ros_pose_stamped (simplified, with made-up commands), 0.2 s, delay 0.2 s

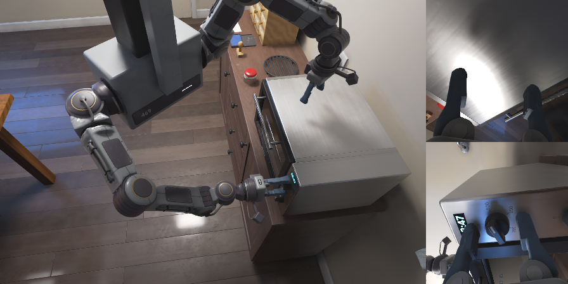R 499 92 992, 58 82 0, 12 -9 -99, 48. L 377 344 1122, 0 0 -100, 0 -100 0, 72. Base. Camera 606 -291 1712, -42 38 -82, 68 74 0
right_pose: {position: {x: 0.4992, y: 0.0919, z: 0.9924}, orientation: {x: -0.688, y: 0.163, z: -0.264, w: 0.656}}
right_gripper: {position: 0.0476}
left_pose: {position: {x: 0.3767, y: 0.3437, z: 1.1220}, orientation: {x: 1.000, y: 0.000, z: 0.000, w: 0.000}}
left_gripper: {position: 0.0720}
base: {forward: 0.0000, left: 0.0000, turn_left: 0.000}

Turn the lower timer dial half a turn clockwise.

right_pose: {position: {x: 0.4915, y: 0.0801, z: 0.9925}, orientation: {x: -0.688, y: 0.162, z: -0.265, w: 0.656}}
right_gripper: {position: 0.0482}
base: {forward: -0.0002, left: 0.0002, turn_left: 0.000}
